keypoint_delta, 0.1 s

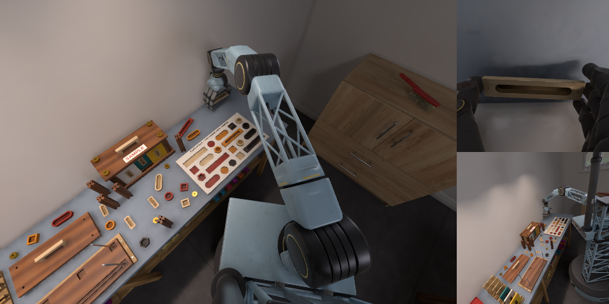R -60 894 888, -1 100 1, -75 0 -66, 147, tips 0 -85 177, 30 80 180, 0 86 177, -30 80 179. Base. Camera 1724, 0 87 49, 100 0 0

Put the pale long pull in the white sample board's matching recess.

R507487457488500488512499507t500505501i500499500m500491502r500500500 B500500500
